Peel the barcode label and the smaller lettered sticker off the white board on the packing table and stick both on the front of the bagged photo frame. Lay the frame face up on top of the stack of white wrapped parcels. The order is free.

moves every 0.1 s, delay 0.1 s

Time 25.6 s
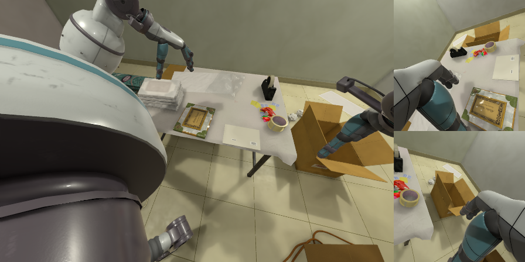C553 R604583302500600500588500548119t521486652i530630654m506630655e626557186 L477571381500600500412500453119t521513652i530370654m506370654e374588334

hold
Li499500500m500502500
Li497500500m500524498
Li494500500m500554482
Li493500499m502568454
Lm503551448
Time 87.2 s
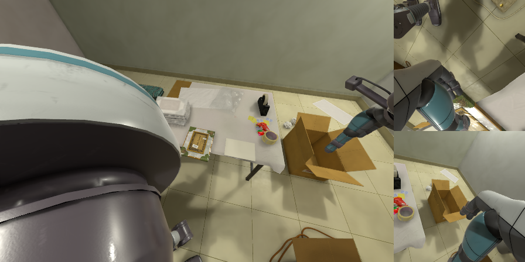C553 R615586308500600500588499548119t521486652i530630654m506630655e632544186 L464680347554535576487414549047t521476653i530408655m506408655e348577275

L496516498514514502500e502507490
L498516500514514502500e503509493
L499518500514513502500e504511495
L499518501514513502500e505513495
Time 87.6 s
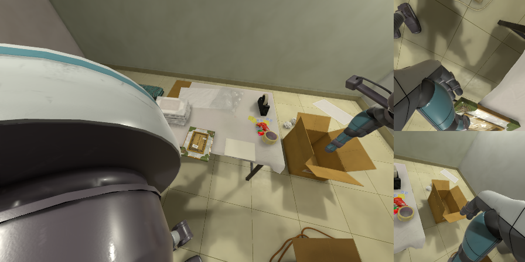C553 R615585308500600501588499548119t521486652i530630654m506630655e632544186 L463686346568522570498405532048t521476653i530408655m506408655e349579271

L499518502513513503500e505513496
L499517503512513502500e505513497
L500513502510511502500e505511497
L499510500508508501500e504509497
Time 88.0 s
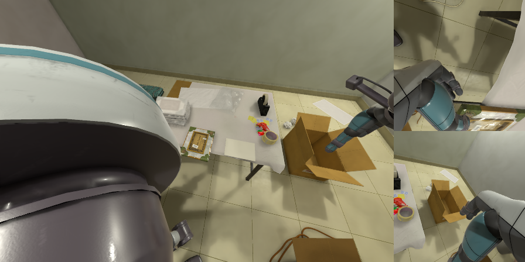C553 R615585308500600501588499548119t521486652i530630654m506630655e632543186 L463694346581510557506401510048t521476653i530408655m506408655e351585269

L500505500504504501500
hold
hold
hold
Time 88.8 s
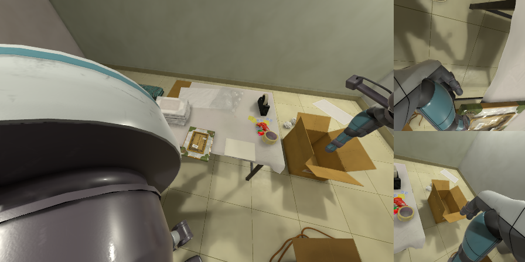C553 R615585308501600501588499548119t521486652i530630654m506630655e632543186 L466695348585503553502400502048t521476653i530408655m506408655e353590267

L523502514506499491500t500495500i500506500m500505500
L522502514506500491500t500495500m500505500
L519502511505500493500t500497500i500502500m500501500
L514501509503499495500t500490498i500507498m500503499
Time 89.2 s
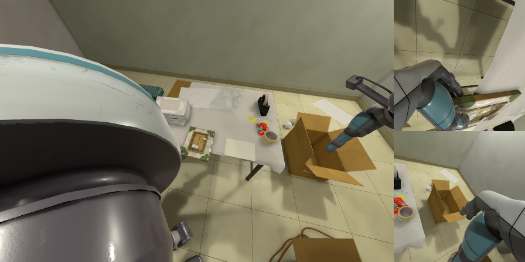C553 R615585308501600501588499548119t521486652i530630654m506630655e632543186 L476695354584487553489401493038t522472653i530414655m506412655e361604261

L507501505502499497500t500499500i500500499m500501500
Lt500496499i500504499m500503499
L500500500t500503501i500497501m500500501
hold
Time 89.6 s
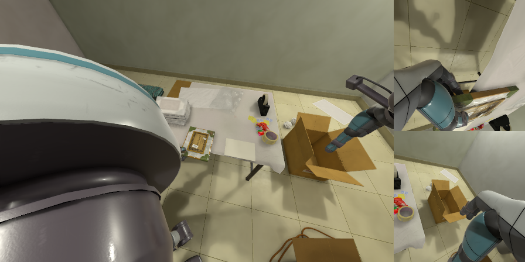C553 R615585308501600501588499548119t521486652i530630654m506630655e632543186 L478695356582482554485402490032t522468653i530416654m506414654e365610259

Lt500501501i500499501m500501501
Lt500496500i500504500m500505499
Lt500495500m500506499
Lt500495500i500505500m500506500
Lt500496500i500505500m500505500
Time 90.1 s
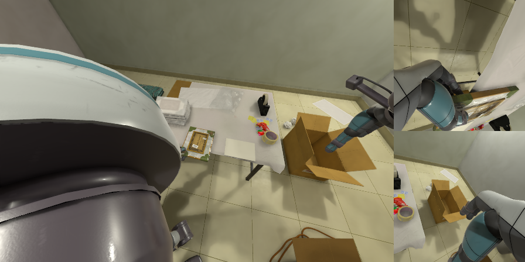C553 R615585308501600501588499548119t521486652i530630654m506630655e632543186 L478695356582482554486402490028t522466653i530418654m506418654e365609259

Lt500496500m500505500
Lt500496500i500505500m500501500
Lt500496500i500499500
Lt500496499i500503499m500502499
Lt501488496i500509497m500506498
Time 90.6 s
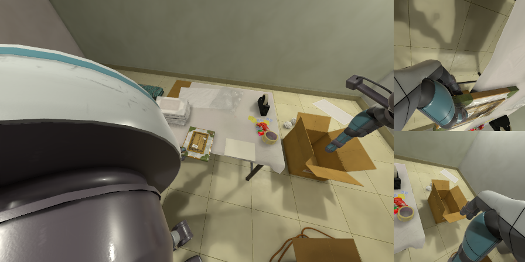C553 R615585308501600501588499548119t521486652i530630654m506630655e632543186 L478695356582483554486402490020t522462654i530421655m506421655e365609259

Lt502480493i500516495m500509497
Lt502479493i500516495m500509497
Lt502479493m500509497
hold
Li499515495
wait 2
L500492500
L500482501
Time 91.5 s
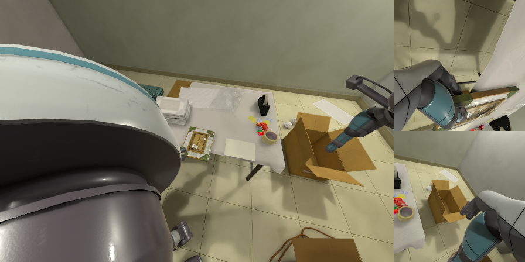C553 R615585308501600501588499548119t521486652i530630654m506630655e632543186 L478695356583483554486401490017t522460653i529423654m505423655e365609259

L500473501
L500467501
L499464502
L498463505501498499500
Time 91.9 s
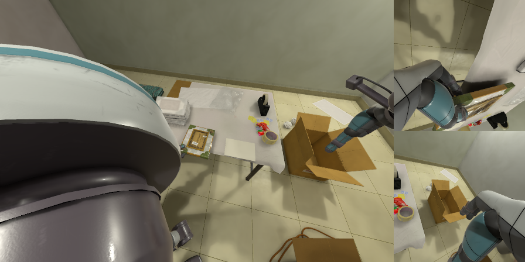C553 R615585308501600501588499548119t521486652i530630654m506630655e632543186 L478684356583484554487401491017t522461653i529423654m505424654e361603261

L496461509501492498500
L493458514501487498500t500478492m501507497
L489459521502484498500e510508464
L485466528502483498500e516517465
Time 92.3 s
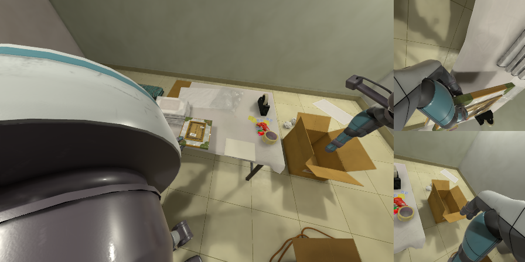C553 R615585308500600500588499548119t521486652i530630654m506630655e632543186 L476668361575484564488401489017t522461653i529423654m506424654e357597257

L481480535502482498500e521526471
L478492540502483498500e524531481
L476499542502483498500
L476501543502483499500
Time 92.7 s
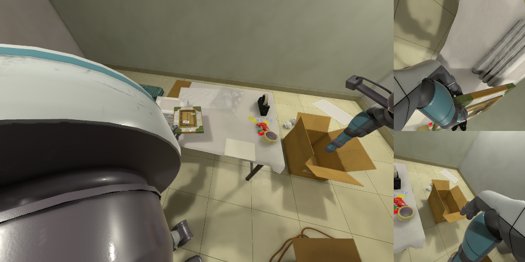C553 R615585308500600501588499548119t521486652i530630654m506630655e632544186 L467660376558482579490402485017t522461653i529423654m506424654e363604248

L476502542501483499500
L476502543501483499500e532537500
L476503543501483499500e535538502
L477503543501484499500e531534510
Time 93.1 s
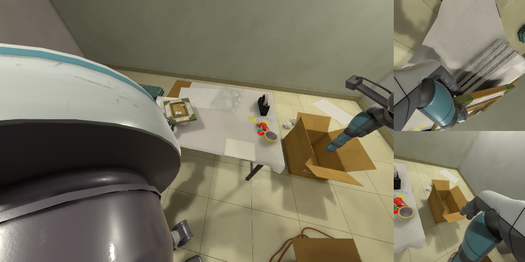C553 R615585308501600501588499548119t521486652i530630654m506630655e632544186 L456661395538481590493402483017t522461653i529423654m506424654e374617248

L477503542502484499500e526528518
L478504540502485499500e527527519
L484508531501488499500e529527513
L490513521501491499500e529524506
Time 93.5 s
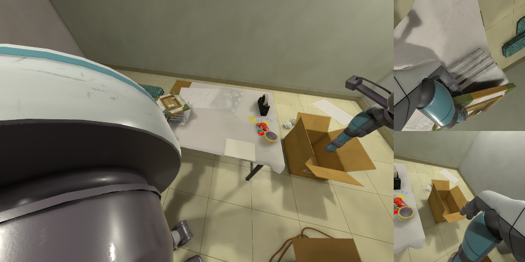C553 R615585308501600501588499548119t521486652i530630654m506630655e632544186 L447662410521480596496402480017t522461653i529424654m506424654e384628254

L495516511501495500500e523518501
L499516504e517512498
L499511500e510507497
L501503500e505503498
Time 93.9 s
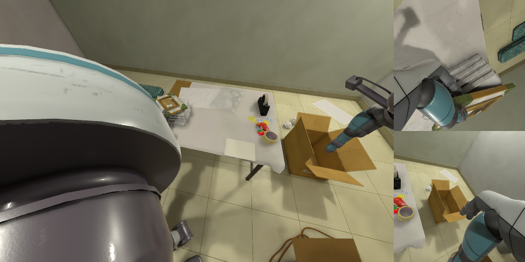C553 R615585308500600500588499548119t521486652i530630654m506630655e632544186 L443668416513480597497402480017t522461653i529424654m506424654e391635256

Le503501499
hold
L500500500
L500502500
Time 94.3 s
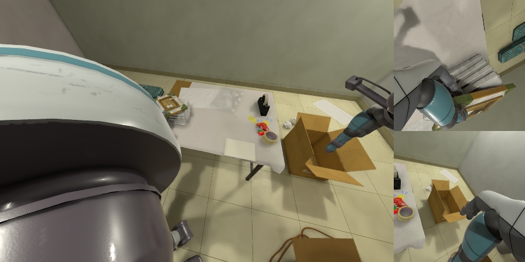C553 R615586308501600501588499548119t521486652i530630654m506630655e632544186 L443669416513480597497402480017t522461653i529424654m506424654e392636256

L500504500
L500506500
L500506500
L500506500
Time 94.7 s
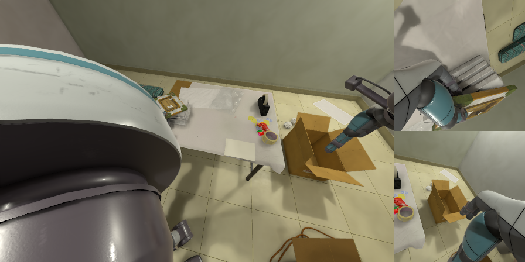C553 R615586308501600501588499548119t521486652i530630654m506630655e632544186 L443671416513480597497402480017t521461653i529424654m506423654e393636256

L500505500
L500499500
hold
L500499500
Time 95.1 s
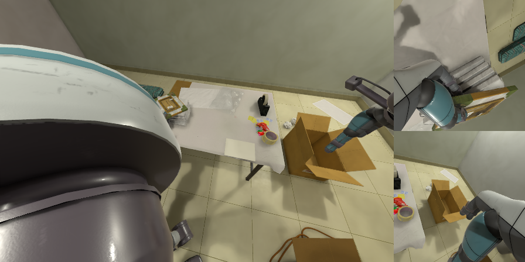C553 R615586308500600501588499548119t521486652i530630654m506630655e632544186 L443672416513479597497402480017t521461653i529424654m506424654e394637256

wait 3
Lt501478493i500513496m500506498
L500500500t500489497i500506498m500503499
Lt500501500i500501500m500501500
Li500499500m500499500
Lt500501500
Li500499500m500499500
Lt500501500i500499500m500499500
Lt500505500i500495500m500494500
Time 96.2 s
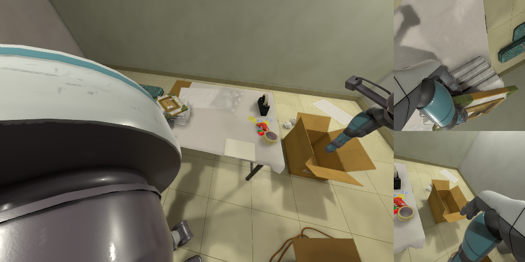C553 R615586308501600501588499548119t521486652i530630654m506630655e632544186 L443672416513479597497402480021t521464653i529422655m506422654e394637256

Lt500510500i500490500m500489500
Li500489500
Li500493500
Li500498500
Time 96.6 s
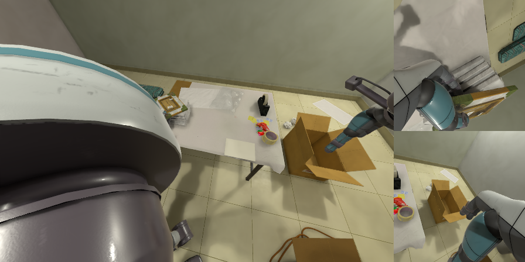C553 R615586308501600501588499548119t521486652i530630654m506630655e632544186 L443672416513479597497402479040t521472653i529412655m506411655e394637256

hold
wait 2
L499500492
L498499484
L496498476
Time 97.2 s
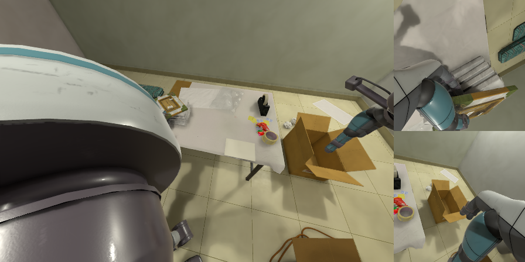C553 R615586308501600501588499548119t521486652i530630654m506630655e632544186 L443672415513479597497402479042t521473653i529411655m506410655e394637255

L496497472
L496498470
L496498471
L497498476e505496473
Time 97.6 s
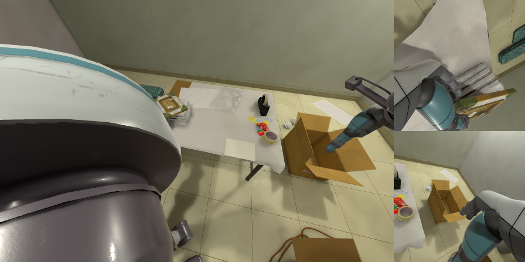C553 R615586308500600501588499548119t521486652i530630654m506630655e632544186 L442671406513479597497402480042t521473653i529411655m506410655e393634244

L498499482e506498479
L499500490e504499488
Le502499496
hold
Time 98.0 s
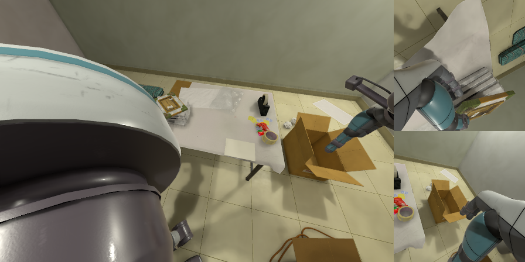C553 R615585308500600501588499548119t521486652i530630654m506630655e632544186 L441670396513479597497402480042t521473653i529411655m506410655e395632235

hold
hold
hold
hold
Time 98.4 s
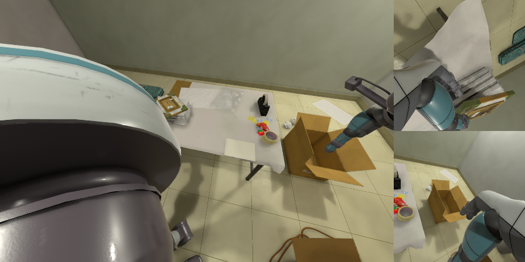C553 R615586308500600501588499548119t521486652i530630654m506630655e632544186 L441671396513479597497402479042t521473653i529411655m506410655e395632235

hold
hold
hold
hold
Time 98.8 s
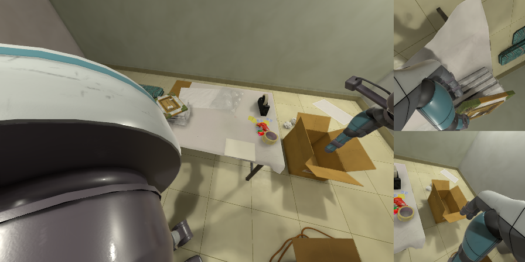C553 R615586308501600501588499548119t521486652i530630654m506630655e632544186 L441671396513479597497402479042t521473653i529411655m506410655e395632235

hold
hold
hold
hold
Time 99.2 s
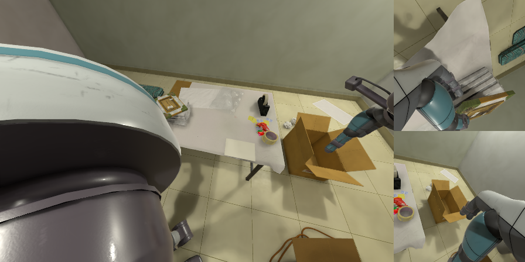C553 R615586308501600501588499548119t521486652i530630654m506630655e632544186 L441671396513479597497402479042t521473653i529411655m506410655e395632235

done
